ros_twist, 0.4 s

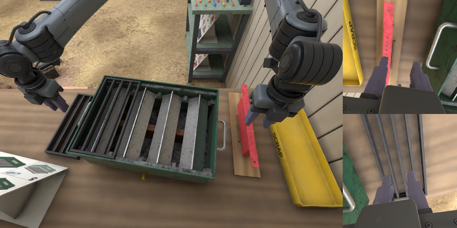R 267 -396 147, 0 0 -100, -8 -100 0, 26. L 308 236 218, 0 0 -100, -8 -100 0, 38. Base. Camera 558 24 640, -51 -6 -86, -9 100 -1

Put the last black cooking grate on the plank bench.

right_twist: {linear: {x: 0.066, y: 0.073, z: 0.176}, angular: {x: 0.00, y: 0.00, z: 0.00}}
right_gripper: {position: 0.026}
left_twist: {linear: {x: 0.000, y: 0.000, z: 0.000}, angular: {x: 0.00, y: 0.00, z: 0.00}}
left_gripper: {position: 0.038}
cmd_vel: {linear: {x: 0.000, y: 0.000}, angular: {z: 0.000}}
